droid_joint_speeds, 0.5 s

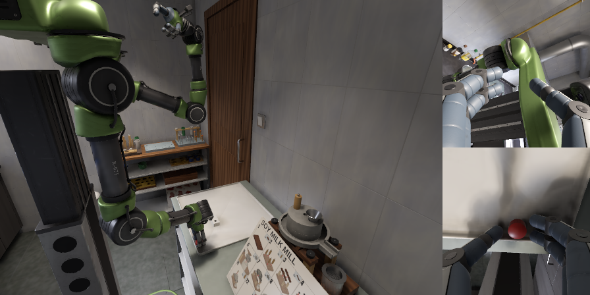R joints -27 -7 78 43 -64 90, 338 -14 22, 0 1 -100, 16 -99 -1, 34, tips 0 -26 146, 12 25 147, -12 25 147. L joints 0 57 127 142 -64 148, 279 44 958, -51 -84 -19, -55 14 82, 34, tips 0 26 145, 12 -25 147, -12 -25 147. Torso joints 828. Base. Camera 155 -781 805, 35 86 -36, 92 -38 -1

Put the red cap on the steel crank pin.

[0.00, 0.00, 0.00, 0.00, 0.00, 0.00, 1.00, 0.000, 0.058, -0.023, 0.000, -0.047, -0.014, 0.000, -0.046, -0.015, 0.00, 0.00, 0.00, 0.00, 0.00, 0.00, 0.73, 0.000, 0.000, 0.000, 0.000, 0.000, 0.000, 0.000, 0.000, 0.000, 0.000, 0.000, 0.000, 0.000]
